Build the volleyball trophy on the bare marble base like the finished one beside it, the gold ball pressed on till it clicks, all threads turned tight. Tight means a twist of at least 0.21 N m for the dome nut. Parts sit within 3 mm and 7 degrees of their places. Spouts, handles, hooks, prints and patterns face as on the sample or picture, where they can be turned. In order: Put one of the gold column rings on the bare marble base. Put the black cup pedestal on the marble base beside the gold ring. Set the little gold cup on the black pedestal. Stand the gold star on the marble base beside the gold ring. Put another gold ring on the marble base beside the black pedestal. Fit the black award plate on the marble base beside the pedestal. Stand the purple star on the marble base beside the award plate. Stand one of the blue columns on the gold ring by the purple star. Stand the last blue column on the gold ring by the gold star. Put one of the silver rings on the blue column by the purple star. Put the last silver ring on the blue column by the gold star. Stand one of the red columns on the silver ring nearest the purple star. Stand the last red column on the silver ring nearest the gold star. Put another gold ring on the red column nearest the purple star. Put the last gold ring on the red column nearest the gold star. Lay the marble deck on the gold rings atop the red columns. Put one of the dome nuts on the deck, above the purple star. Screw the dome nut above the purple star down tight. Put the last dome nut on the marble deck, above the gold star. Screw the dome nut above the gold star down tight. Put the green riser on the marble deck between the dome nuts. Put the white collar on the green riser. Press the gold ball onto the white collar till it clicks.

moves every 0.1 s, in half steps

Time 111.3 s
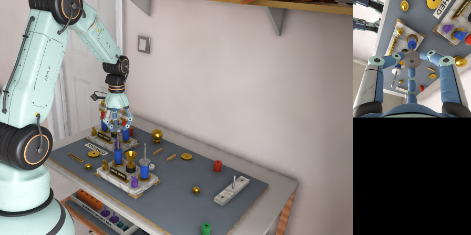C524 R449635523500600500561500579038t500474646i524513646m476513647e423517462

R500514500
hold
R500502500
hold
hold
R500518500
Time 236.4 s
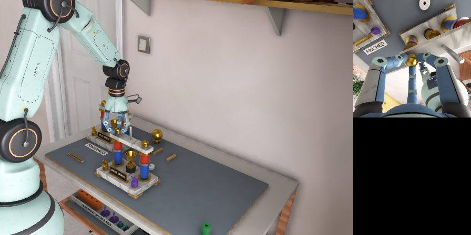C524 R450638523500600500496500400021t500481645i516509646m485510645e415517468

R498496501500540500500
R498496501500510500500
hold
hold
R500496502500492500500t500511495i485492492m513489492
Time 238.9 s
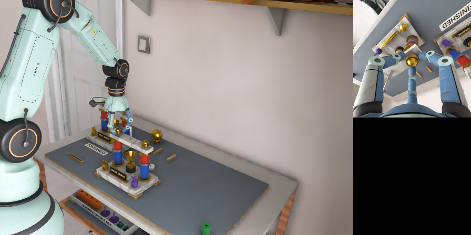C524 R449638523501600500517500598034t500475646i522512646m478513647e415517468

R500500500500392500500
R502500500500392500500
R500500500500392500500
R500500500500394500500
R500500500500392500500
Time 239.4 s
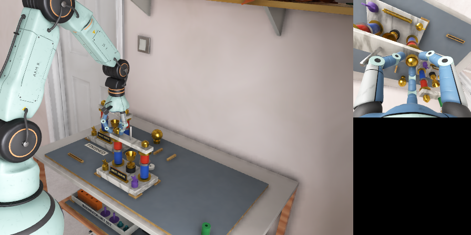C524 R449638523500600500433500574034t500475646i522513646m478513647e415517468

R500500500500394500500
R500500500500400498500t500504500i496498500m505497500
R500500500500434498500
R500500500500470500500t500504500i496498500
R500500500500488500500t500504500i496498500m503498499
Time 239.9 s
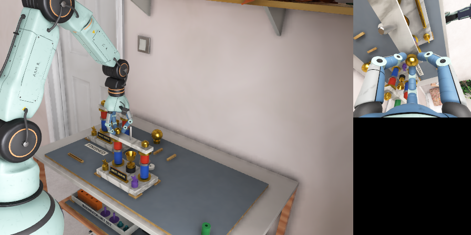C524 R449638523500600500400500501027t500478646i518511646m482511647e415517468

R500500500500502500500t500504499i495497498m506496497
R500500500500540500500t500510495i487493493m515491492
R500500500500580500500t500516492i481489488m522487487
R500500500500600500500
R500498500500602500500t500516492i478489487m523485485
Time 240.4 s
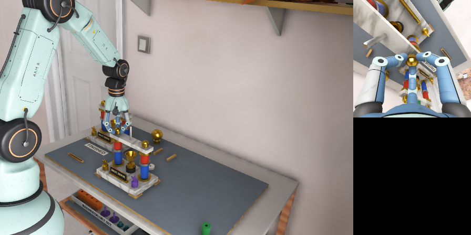C524 R449638523501600500412501548021t500481646i517508645m485510646e415517468

R500498500500602500500t500519490i475489484m525484482
R500498500500602502500t500521488i472488481m527482479
R500498500501604502500i472488482m527482480
R500498500500604500500
R500498500500602500500
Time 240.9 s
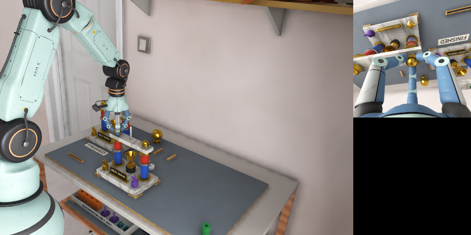C524 R449638523500600500489500599021t500481645i517508645m485510646e415517468

R500498500500604500500
R500496498500604500500
R500498500500604500500
R500498500502604500500t500520489i471489482m527481480
R500496498502602500500
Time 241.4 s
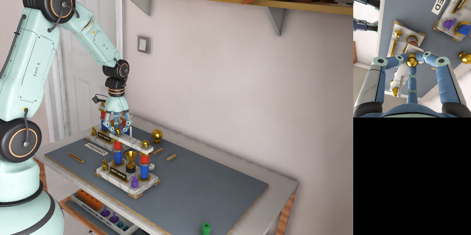C524 R449638523501600500576500565021t500481645i517508645m485510646e415517468

R500496498500602500500
R500498500500604500500
R500498500500602500500
R499496498502604500500i471490482m527481480
R499496498502604500500
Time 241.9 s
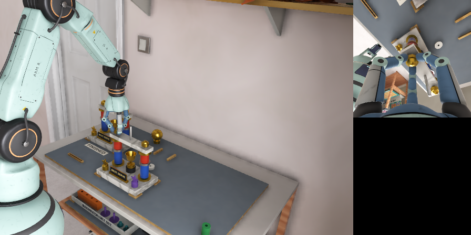C524 R450638523501600500596499474021t500481645i516508645m485510646e415517468

R499496498500602500500
R499496498500602500500
R498496500500602500500
R499496498502604500500
R499496498502602500500
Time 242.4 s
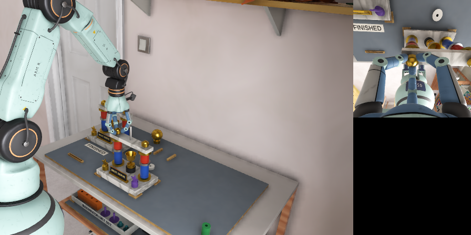C524 R450638523501600500533500406021t500481645i516508645m484510646e415517468

R498496500500604500500
R498496500500596502500
R498496500500558500500i471491482m527481480
R498496500500522500500
R498496500500504500500
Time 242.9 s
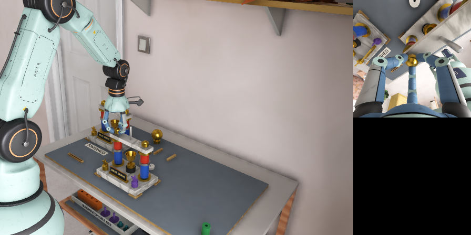C524 R450638523500600500469500405021t500481645i516509645m484510646e415517468

hold
hold
R498496500500492500500t500515492i478491487m521485486
R498498500500484500500t500505498i492497497m508494497
R498498500500482500500t500499500i501500500m499501500
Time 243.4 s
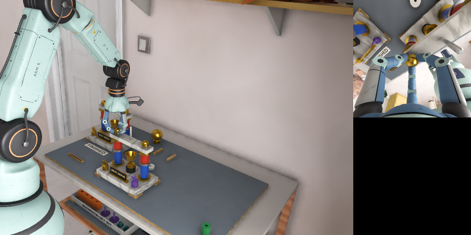C524 R450638523500600500473500404022t500480645i516509645m483509646e415517468

R498498500500476500500t500497500i503502500m498502500
R498500500500444500500m498502499
R498500500500410500500
R500500500500396500500m499501500
R500500500500392500500t500501500
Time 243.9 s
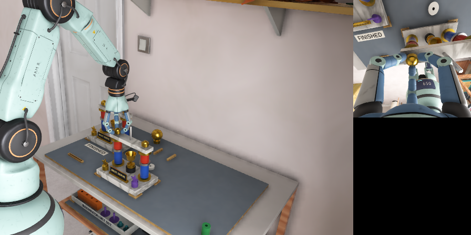C524 R449638523500600500534499406028t500478645i519511646m481511646e415517468

R500500500500394500500
R500500500500394500500
R500500500500392500500t500499500i501500500m498501500
R500500500500392500500
R500500500500392500500i501500500
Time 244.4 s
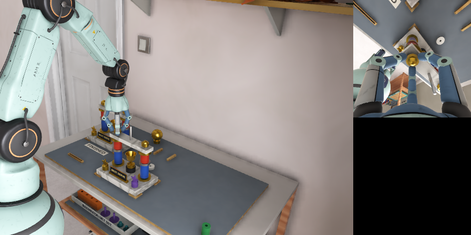C524 R449638523501600500598499478030t500478645i520512646m480512646e415517468

R500500500500392500500
R500500500500394500500t500498501i501501501
R500500500500394500500i501501501m499500500
R500500500500394500500t500498501i501501501
R500500500500394500500
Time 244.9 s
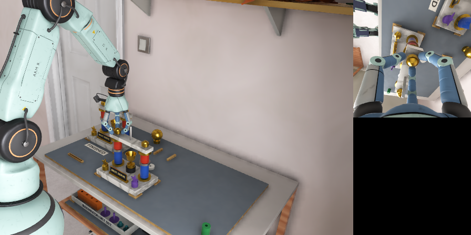C524 R449638523500600500571500571033t500475646i521512647m478513646e415517468

R500500500500392500500i501500500
R500500500498394500500
R500500500498394500500
R500500500500394500500
R502500500500394500500
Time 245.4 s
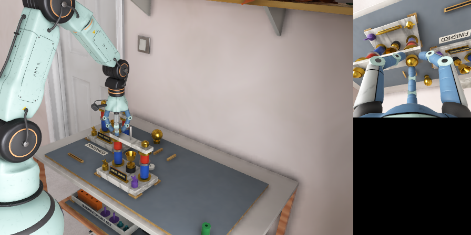C524 R449638523500600500477500597034t500475647i522512647m478513646e415517468

R500500500500394500500
R500500500500392500500
R500500500500392498500
R500500500500394498500
R500500500500392500500
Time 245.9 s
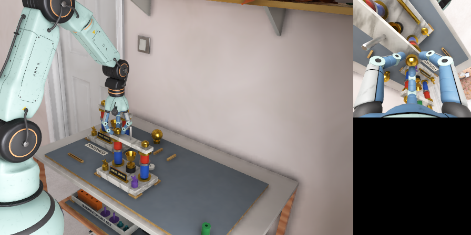C524 R449638523501600500405501532034t500475647i522512647m478513646e415517468

R500500500500394500500
R500500500500394500500
R500500500498394500500
R500500500498400500500t500505500i495498500m504498500
R500500500500432500500
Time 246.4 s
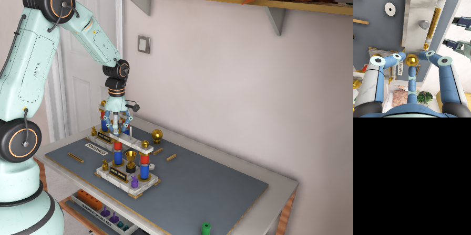C524 R449638523500600499421500439032t500476647i521512647m479512646e415517468

R500500500502470500500t500505500i495498500
R500500500500488500500t500499500i497498500m504498500
R500500500500502500500t500506497i493496496m507496497
R500500500500542500500t500513494i486491492m514492492
R500500500500582500500t500518491i480488487m520488488
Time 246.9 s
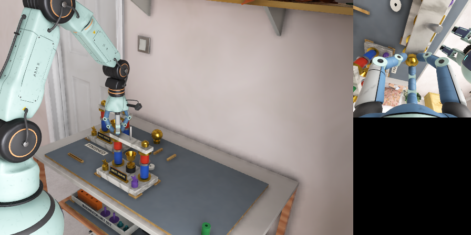C524 R449638523500600500422500437023t500480646i516509646m483510646e415517468

R500498500500600500500t500517492m519489489
R500498498500604500500t500519491i478487486m521488487
R500498498500604500500t500521489i475486483m523486484
R500498498500606500500t500522488i473484481m526485482
R498498500500604500500
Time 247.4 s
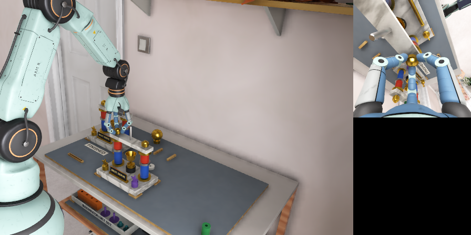C524 R450638523500600500404500529021t500481646i516510646m484509645e415517468

R498496500500602500500
R499496498500604500500
R498498500500606500500
R498498500500606500500
R498496500502606500500
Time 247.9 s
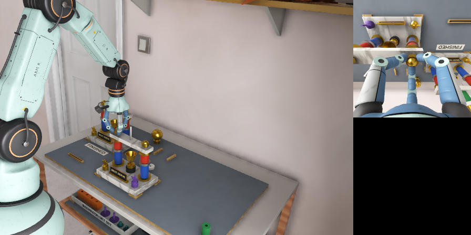C524 R450638523501600499471501596021t500481646i516510646m484509645e415517468

R498496500502604500500
R498496500500606500500
R498496500500602500500
R500496500502604500500
R500496500502606500500
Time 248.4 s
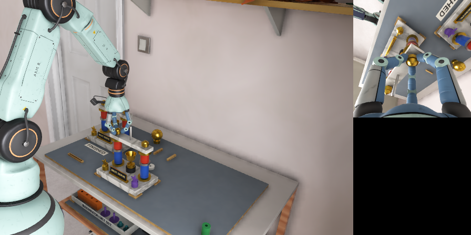C524 R450638523501600500563500578021t500481646i516510646m484509645e415517468

R498496500500606500500
R498496500500604500500
R500496500502602500500
R500496500502604500500t500519490i476485484m524487485
R500496500500606500500t500515493i481488488m518490489
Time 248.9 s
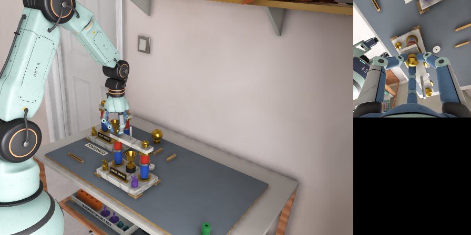C524 R449638523500600500600500491021t500481646i516509646m484510645e415517468

R500496500500604500500
R500496500500602500500
R500496500500604500500i479490488
R500496500500604500500t500518490i475490485m518485487
R500496500500606500500t500516492i476494487m515483489
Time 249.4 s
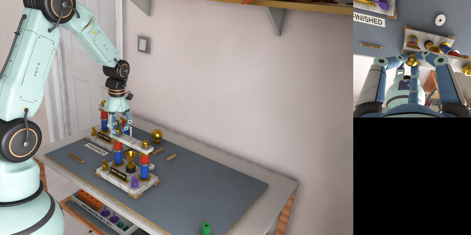C524 R449638523500600500548500412021t500482645i518504645m488515645e415517468

R499496498500598500500t500518491i473496485m516478486
R499496498500562500500t500520489i469496482m518475483
Rt501521488i467496481m518474482
Ri467498481m517473482
Rt501520489i467499482m517472483
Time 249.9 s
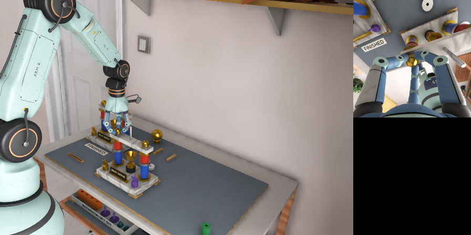C524 R450638523500600500503500400020t500482645i518502645m488515645e416517468

Rt501516492i474496486m516479487
R499496498500502500500t500505498i491499497m505493497
Rt500499500i501500500m499500500
Rt500497500i502502500m497501500
Rt500497500i502503500m496501500
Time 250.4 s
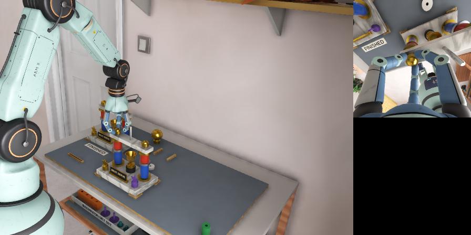C524 R449638523500600500502500400026t500479646i521503646m487516645e415517468

Rm497501500
hold
hold
R500500500500498500500
R500500500500492500500
R500500500500486500500
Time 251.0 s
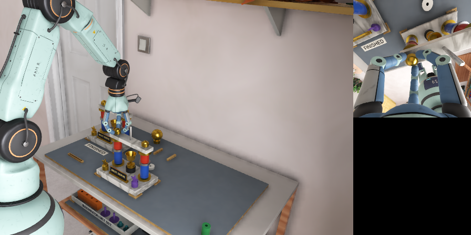C524 R449638523500600500504500400029t500478646i522505646m484517645e415517468

R498502500500484500500
R498502500500478500500
R500500500500452500500
R500500500500426500500i500500499
R500500500500414500500i501501500
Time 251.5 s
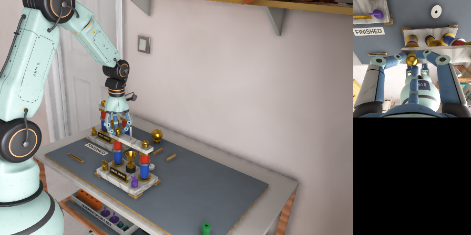C524 R449638523500600500542500409029t500478646i522505645m484517645e415517468

R500500500500412498500i501502500m499499500
R500500500500410498500
R500500500500418500500
R500500500500448500500t500499500i500503501m497499501
R500500500500482500500t500498500i500504501m496498501
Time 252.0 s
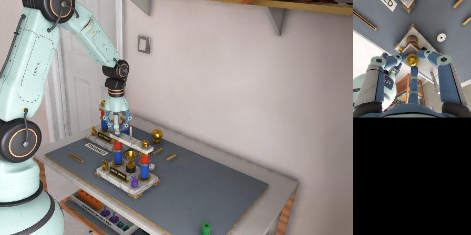C524 R449638523501600500591500459030t500477646i523507646m483516645e415517468

Ri500505501m496498501
Rt500503501i495501501m501495501
hold
Rt500504500i495498500m503496500
Rt500502499i496498498m503498499
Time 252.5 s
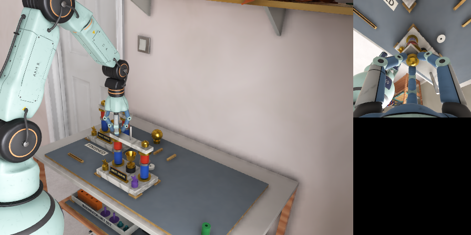C524 R449638523501600500592500460026t500479647i519510647m482510647e415517468

Rt500508496i487493493m511494494
Rt500513493i481490489m517490490
Rt500515493i479489488m519489489
Ri479489488
R500498498500506500500t500514493m518489489
R500498498500544500500t500515493i478489487m520488488
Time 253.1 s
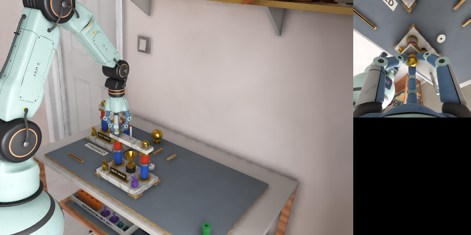C524 R449638523501600500592500460022t500482645i518509646m484509645e415517468

R500498500500584500500t500518491i475488485m522487486
R500498500500602500500t500520489i471488482m523484483
R500498500500598500500t500520489i468492481m522480482
R500498498500564500500i466495481m519476483
R502496499500524500500i465497481m516473484
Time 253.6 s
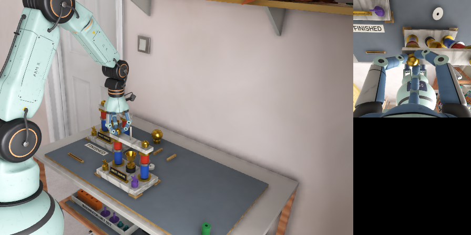C524 R449638523500600500538500408022t500482645i521502645m491516644e415517468

Ri465498481m514472484
hold
R502496499500500500500t500516492i472495486m514478487
R502496500500496500500t500506498i491498497m505493497
R500494500500494500500t500499500i502499500m500501500
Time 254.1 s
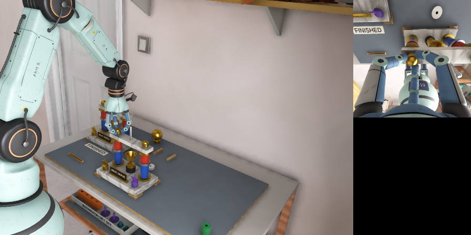C524 R449638523500600500538500407022t500481646i520504646m490515645e415517468

Rt500497500i503500500m498502500
R502496500t500496499i504501499m496503499
Rt500495500i503506500m491501501
Rt500495501i501507501m490498502
Rt500498501i500507501m492497502
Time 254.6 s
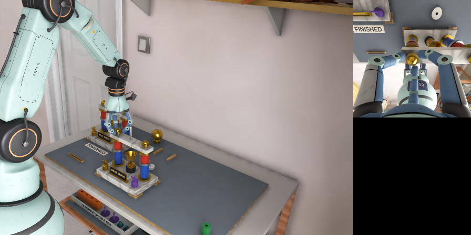C524 R449637523500600500539500408035t500474646i524509646m482517646e415517468

Rm495497501
R500502500i500502500
R500504500
Rt500499500m499500500
hold
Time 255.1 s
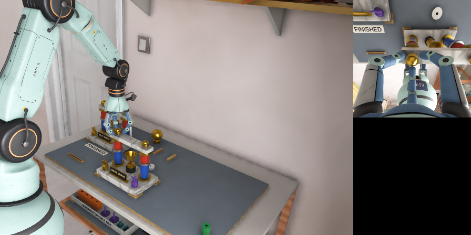C524 R449638523500600500539500408038t500473647i524513647m477514647e415517468

Ri499501500
hold
R500488500
R498468500
R505444495t500499500i501500500m499500500
R519424490
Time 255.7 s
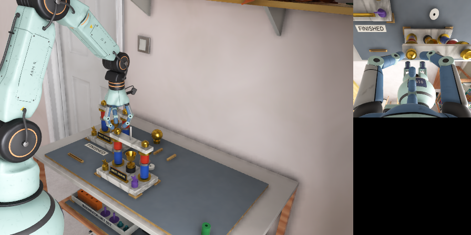C524 R450629522500600500539500408039t500472647i523514647m477514647e413515464

R538428476
R564452455
R580480440
R583502433
R580514430
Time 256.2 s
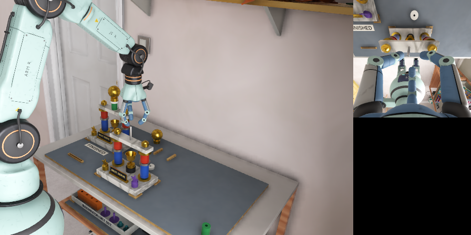C524 R469621508500600500539500408039t500472647i524514647m476514647e414513457

R576522427
R573526427
R573530427
R570532428
R568532428
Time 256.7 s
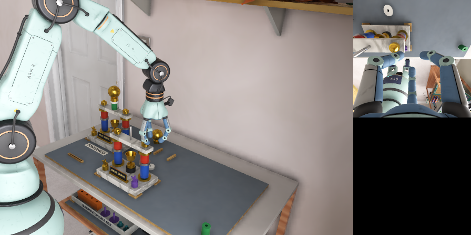C524 R488629488499600500539501408039t500472647i524514647m476514647e423516457

R570534428
R568534428
R567536425
R567538425
R567540425
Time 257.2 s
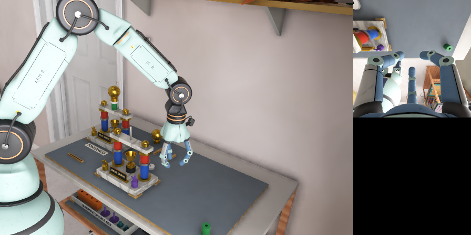C524 R507638467499600500539501408039t500472647i524514647m476514647e438522454

R565540425
R562540426
R562542426499502498500
R562546426
R560552428
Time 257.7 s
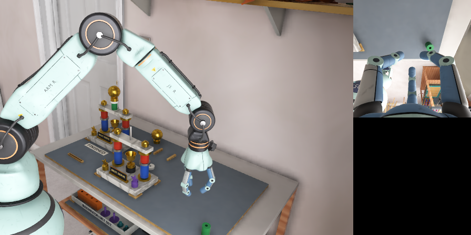C524 R524650447500600500538500407039t500472647i524514647m476514647e454532447

R555560433
R549570440
R534568459
R517558479
R506538493
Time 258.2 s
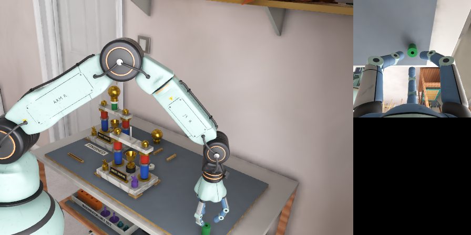C524 R533667435500600500538500407039t500472647i524514647m476514647e468546441

R500516500
hold
R498500500
hold
R502510500
